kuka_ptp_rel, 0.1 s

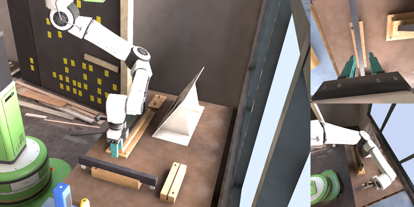R joints -4 63 98 92 -63 -84 -81, 625 -338 152, 0 1 -100, 17 99 0, 40. Torso joints 538. Base. Camera 821 -1299 970, -4 86 -51, 99 8 6

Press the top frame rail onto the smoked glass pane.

PTP_REL {A1 0.90, A2 -0.97, A3 0.24, A4 -2.22, A5 0.66, A6 1.07, A7 1.67}
